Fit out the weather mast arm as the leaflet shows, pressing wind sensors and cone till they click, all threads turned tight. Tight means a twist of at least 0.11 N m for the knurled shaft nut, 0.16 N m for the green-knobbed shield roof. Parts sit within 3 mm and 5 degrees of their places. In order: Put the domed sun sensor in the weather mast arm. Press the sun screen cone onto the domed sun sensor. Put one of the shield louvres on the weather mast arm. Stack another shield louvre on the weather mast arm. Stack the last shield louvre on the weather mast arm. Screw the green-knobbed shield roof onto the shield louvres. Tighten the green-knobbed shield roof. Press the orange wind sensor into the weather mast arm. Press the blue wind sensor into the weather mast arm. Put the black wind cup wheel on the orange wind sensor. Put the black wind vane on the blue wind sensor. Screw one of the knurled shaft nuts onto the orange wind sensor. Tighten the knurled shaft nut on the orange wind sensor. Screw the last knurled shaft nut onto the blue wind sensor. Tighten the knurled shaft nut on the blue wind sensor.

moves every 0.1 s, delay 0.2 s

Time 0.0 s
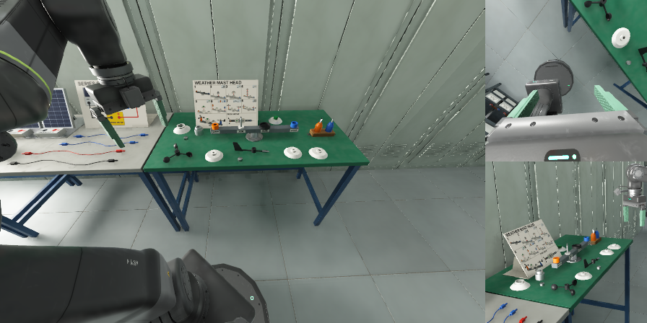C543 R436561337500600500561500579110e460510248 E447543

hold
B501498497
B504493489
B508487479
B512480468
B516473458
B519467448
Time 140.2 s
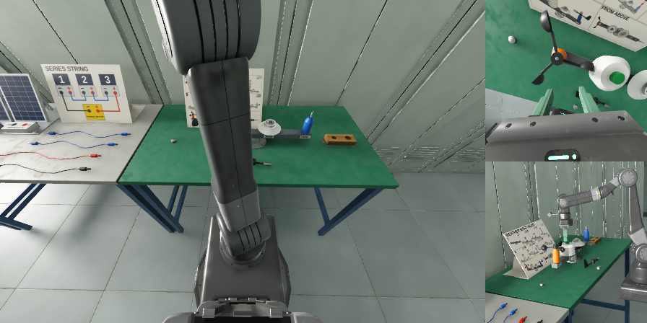C550 R472600395500600500588500547050e493509309 E500550

R538531478500475500500
R538533479500475499500
R538534480500474499500
R538534481500474499500
R536534483500475500500
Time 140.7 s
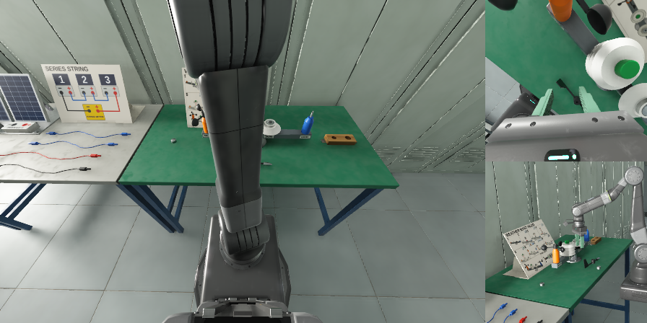C550 R492616383500600500557500582050e498508305 E500550

R534532485500477500500
R529529487500480499500
R524524489500483499500
R517517492500487499500
R511511496500492500500
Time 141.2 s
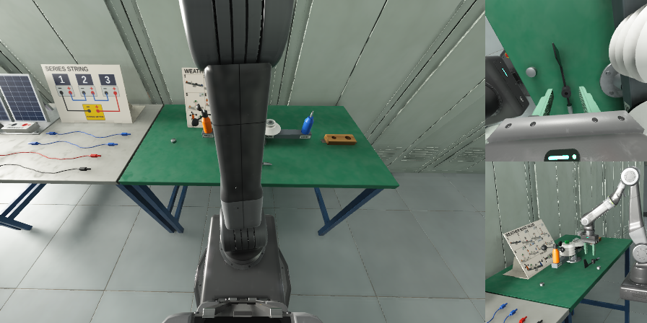C550 R509634374500600500519500598050e500509311 E500550

R506506498500496500500
hold
hold
hold
hold
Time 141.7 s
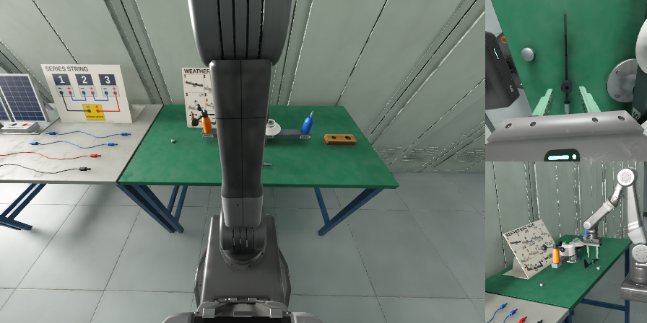C550 R514638373500600500508500600050e500509314 E500550

hold
hold
R500500500
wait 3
R499503500
R498506500
R499511500
R499513500
R500512500
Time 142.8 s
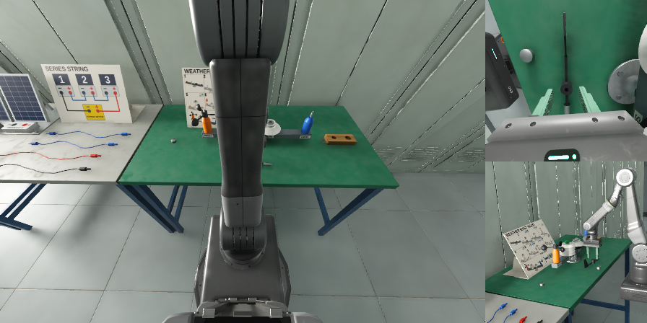C550 R513641373500600500508500600050e500510317 E500550

R500507500
R500503500
hold
hold
hold
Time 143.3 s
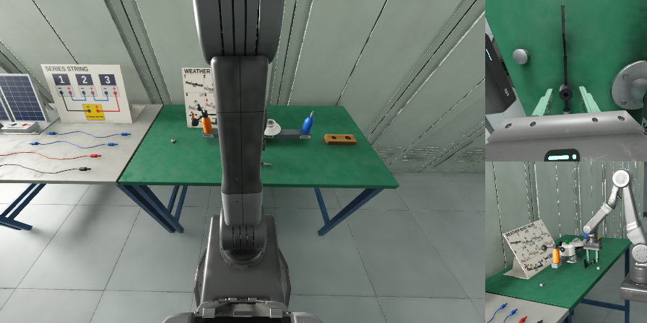C550 R513644373500600500508500600050e500511321 E500550

R500500499501500500460
R500500499501500500460
R500499499500500500460
hold
R500500500
R500500500500500500467
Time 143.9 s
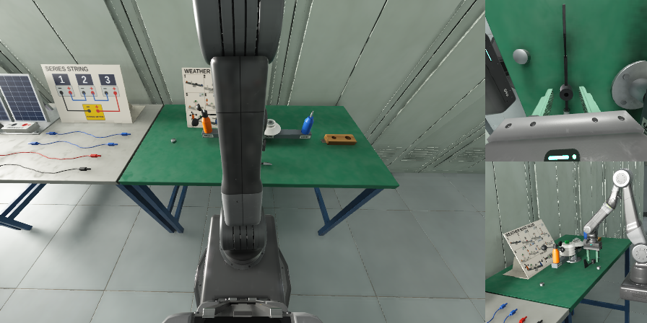C550 R513644373500600500508500600034e500511320 E500550

hold
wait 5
R500495500
R501488499
R505478496500501500500
R510469494500502500500
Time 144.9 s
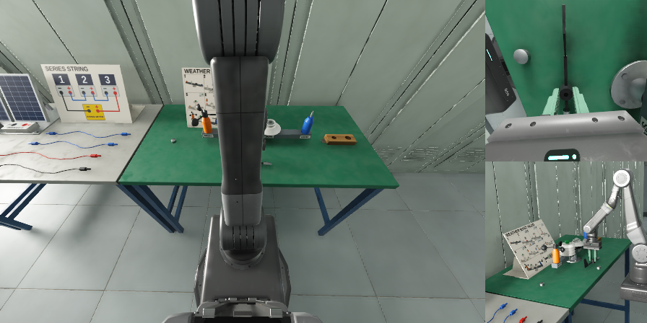C550 R514641373500600500508500600025e500510318 E500550

R517460495500506500500
R522454498500511500500
R528453502500517500500
R532455507499521499500
R535459513499527499500
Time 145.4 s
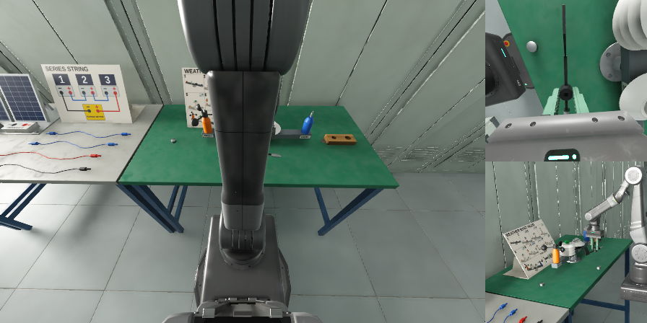C550 R523621372499600501524499597025e502507301 E500550

R535463517500531500500
R534469519500534500500
R532474519499535499500
R530478519499535499500
R528481518500534500500
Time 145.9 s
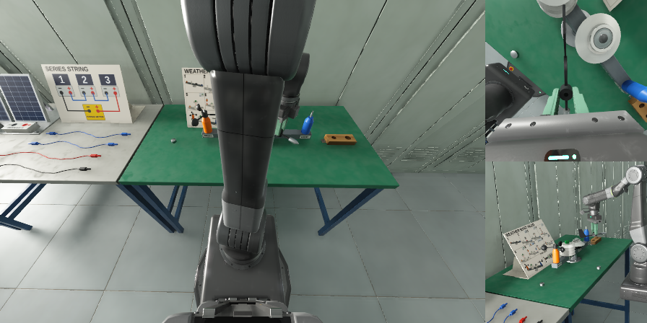C550 R541602381500600500573500569025e505508304 E500550

R526484518501534500500
R524486517500534500500
R523488517500534499500
R523489517500535499500
R521490516500535500500
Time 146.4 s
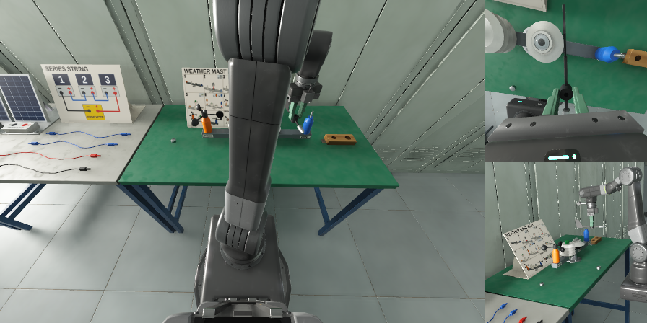C550 R555594390500600500599500512025e510510314 E500550

R520492516500535500500
R519494516500534500500
R519495515500534500500
R519496514500535500500
R518497515500535499500
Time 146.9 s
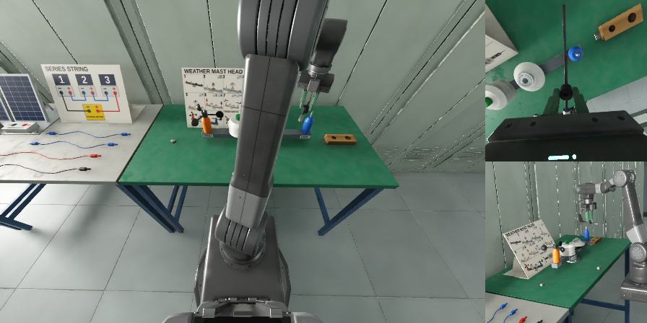C550 R567590400499600500583500444025e516513324 E500550

R517498515500534499500
R516500514501534499500
R515504512501533500500
R512506510500531500500
R508508507500526500500
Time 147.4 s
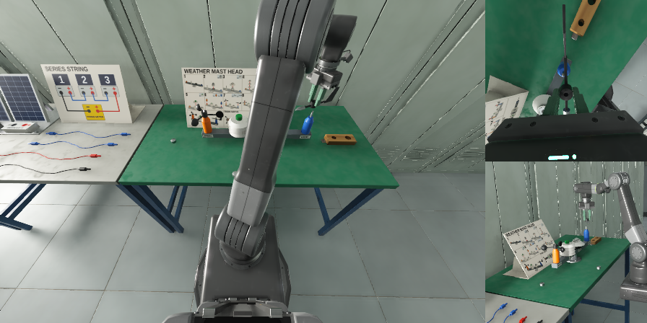C550 R576591408500600500534500406025e522518333 E500550

R505508504500521499500
R502506501501514499500
R500503500501508500500
R499501499500504500500
hold
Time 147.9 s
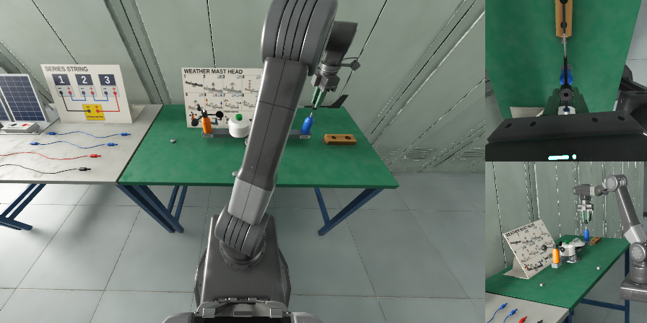C550 R578594409500600500506500400025e524520336 E500550

hold
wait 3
R498498498
hold
hold
hold
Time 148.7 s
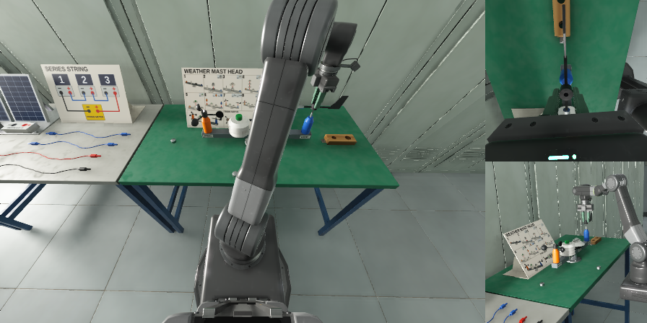C550 R578594409500600500505500400025e523520336 E500550

R499502499
R499506499
R499509499
R500509499
R500509499
R499509498
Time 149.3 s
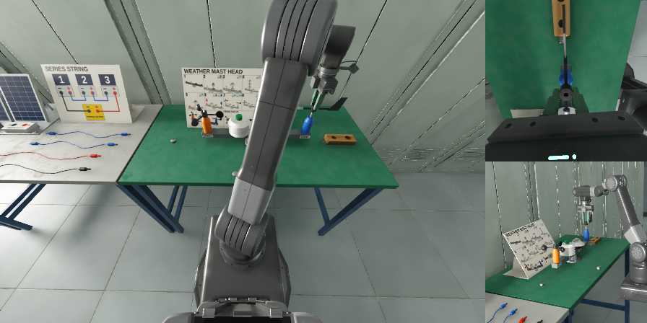C550 R578598409500600500505500400025e524520337 E500550

R499511499
R499512499
R499511499
R499508499
hold
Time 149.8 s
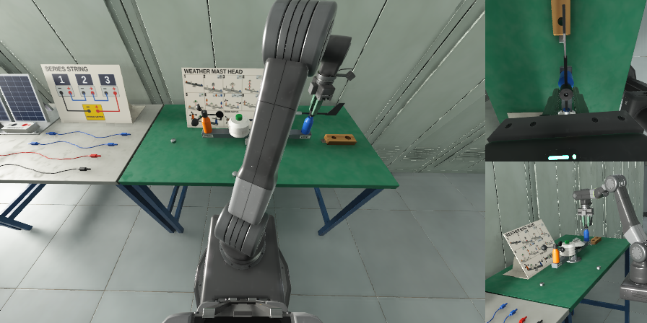C550 R578604409500600500505500400025e524521338 E500550

R499500499
hold
hold
R499500499500500500525
hold
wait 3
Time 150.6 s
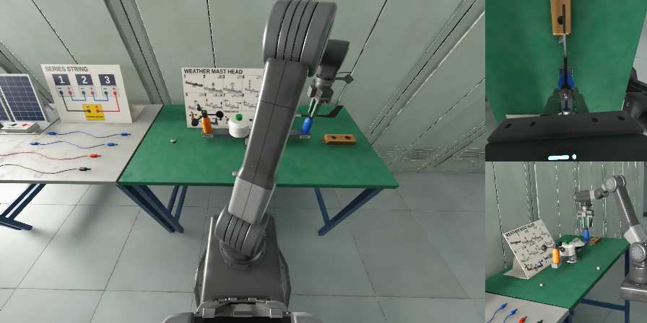C550 R578606409500600500505500400038e525521338 E500550

hold
R499496499
R499491499
R498485499500499500500
R496479498500497500500
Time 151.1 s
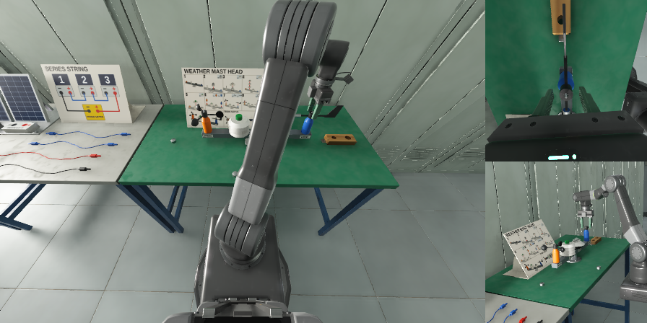C550 R578605409500600500505500400050e524521338 E500550

R487477498500493500500
R473479499500487500500
R460482500500481500500
R452483499500477500500
R447484498500475500500
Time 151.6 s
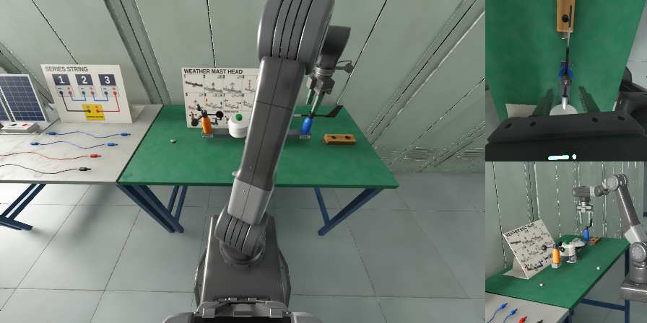C550 R570595409500600500519500402050e518517333 E500550

R445486499500475500500
R445487499500475501500
R445489499500475501500
R445490499500475501500
R444491499500474500500
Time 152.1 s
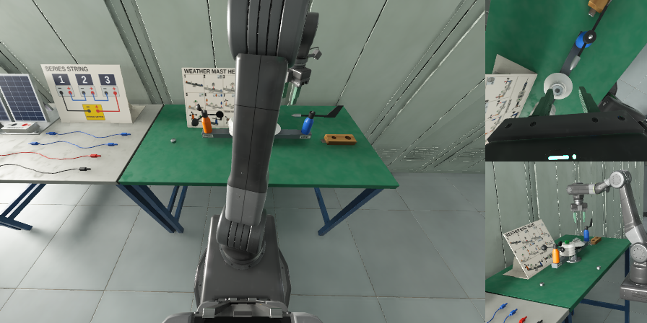C550 R540587409500600500565500424050e507512324 E500550

R444492499500474500500
R444494499500475501500
R445496499500475501500
R445497500500475501500
R444499499500475501500
